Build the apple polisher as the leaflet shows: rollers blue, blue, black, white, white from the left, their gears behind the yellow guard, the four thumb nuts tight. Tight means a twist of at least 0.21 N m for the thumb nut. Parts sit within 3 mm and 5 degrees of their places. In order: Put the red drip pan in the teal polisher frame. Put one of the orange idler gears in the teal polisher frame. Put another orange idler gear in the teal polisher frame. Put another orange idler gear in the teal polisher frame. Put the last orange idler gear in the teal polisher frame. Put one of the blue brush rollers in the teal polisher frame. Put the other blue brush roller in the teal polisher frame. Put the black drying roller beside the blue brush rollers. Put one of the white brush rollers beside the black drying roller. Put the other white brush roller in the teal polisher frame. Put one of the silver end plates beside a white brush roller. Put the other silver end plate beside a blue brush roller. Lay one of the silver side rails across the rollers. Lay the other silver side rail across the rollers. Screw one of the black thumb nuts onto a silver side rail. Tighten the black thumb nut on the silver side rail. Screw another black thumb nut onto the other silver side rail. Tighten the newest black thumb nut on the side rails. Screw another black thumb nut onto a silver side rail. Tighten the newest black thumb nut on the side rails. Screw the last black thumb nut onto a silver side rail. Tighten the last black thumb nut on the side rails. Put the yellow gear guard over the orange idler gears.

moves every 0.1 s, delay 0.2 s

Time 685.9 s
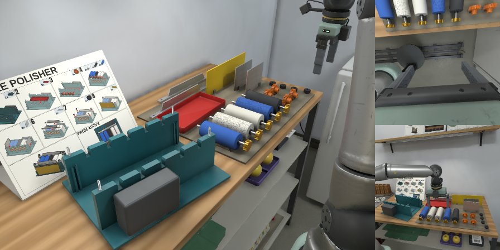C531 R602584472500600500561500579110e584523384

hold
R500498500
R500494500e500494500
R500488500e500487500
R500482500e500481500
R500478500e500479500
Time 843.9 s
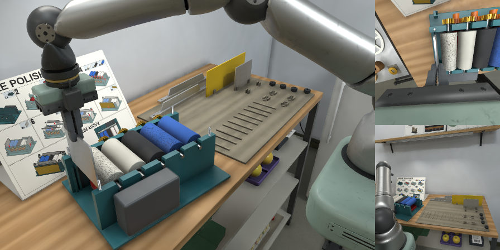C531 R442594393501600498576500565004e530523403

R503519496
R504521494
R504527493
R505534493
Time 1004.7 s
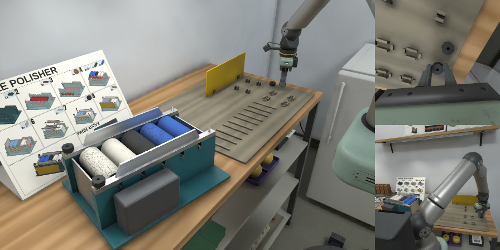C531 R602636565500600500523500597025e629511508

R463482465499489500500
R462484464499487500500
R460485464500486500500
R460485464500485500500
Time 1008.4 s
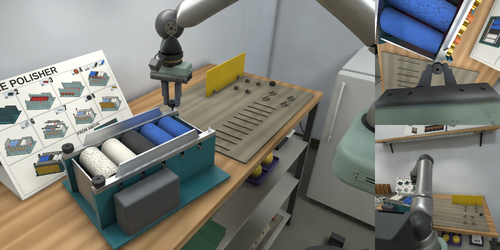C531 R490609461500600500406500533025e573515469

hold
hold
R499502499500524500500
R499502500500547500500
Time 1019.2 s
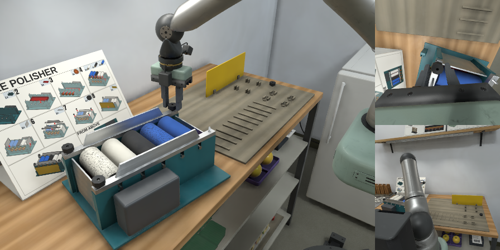C531 R490611461500600500597500474033e569510445

R500500500500445500500
R500500500500445500500
R500500500500445500500
R500500500500445500500
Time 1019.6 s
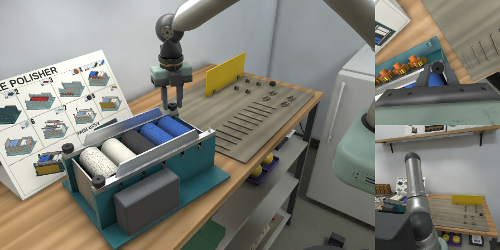C531 R490611461500600500584500554033e570511452

R500500500500446500500e503504520
R500500500500446499500
R500500501500445499500
R500500499499445500500
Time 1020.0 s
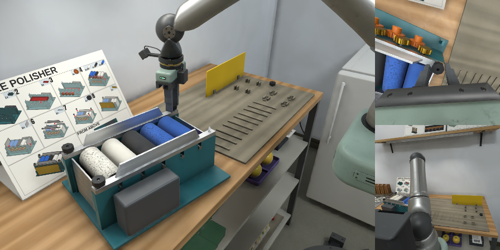C531 R490611461500600500516500599033e571512460

R500501500499445500500
R500501500500445500500
R500500500500445500500
R501500500500446500500
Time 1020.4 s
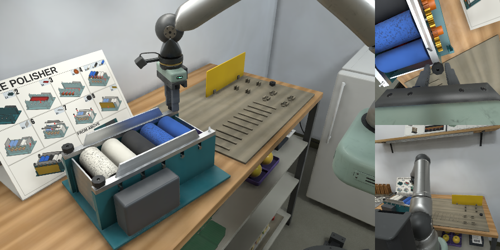C531 R490611461500600500437501578033e572515467

R500500500500446500500
R500500499500445500500
R500500500500445500500
R500500501499445500500
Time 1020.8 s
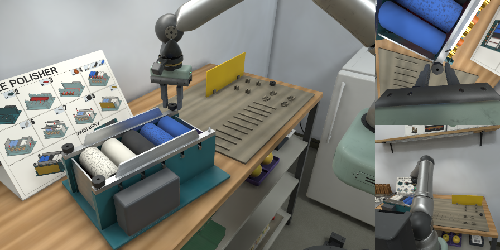C531 R490611461500600500400500506033e573518472

R500500500499445500500
R500501500500445500500e502512516
R500500500500445501500
R500500500500452500500
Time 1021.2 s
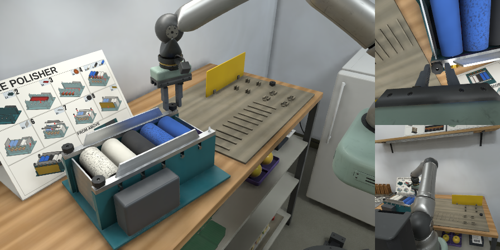C531 R490611461501600500429500429033e573522479

R500500500500473500500
hold
hold
hold
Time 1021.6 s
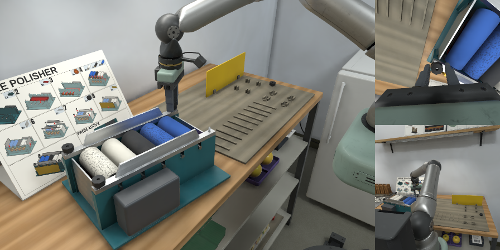C531 R490611461500600500477500403033e574525482

R500500500500500500467
hold
hold
hold
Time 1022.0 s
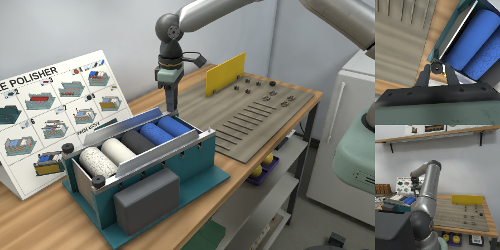C531 R490611461500600500477500403026e574525482

R500500499500507500500
R500500499500528500500
R500500499500547500500
R500500499500554500500
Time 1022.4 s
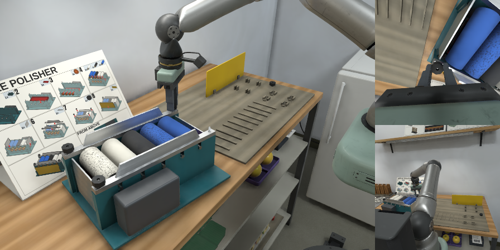C531 R490611461500600500459500409026e574523481

R500500500500554500500
R500500499500554500500
R500500499500555500500e499492488
R500500499500555500500
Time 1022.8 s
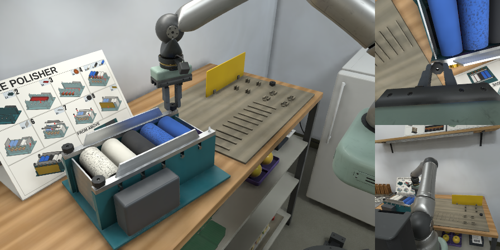C531 R490611461500600500405500468026e573519475

R500500499500555500500
R500500499500555500500
R500500499500555500500
R500500499500555500500
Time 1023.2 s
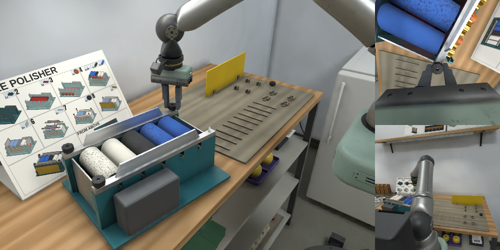C531 R490611461500600500413500549026e573515469

R500500499500555499500
R500500499500555499500
R500500499500555500500
R500500499500554500500e498497487
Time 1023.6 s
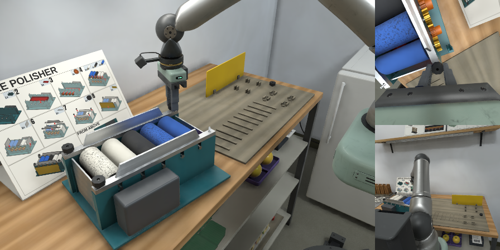C531 R491611461500600500479500598026e572513461

R500500499500554500500
R500500499500555500500
R500500499500555500500
R500500499500555499500
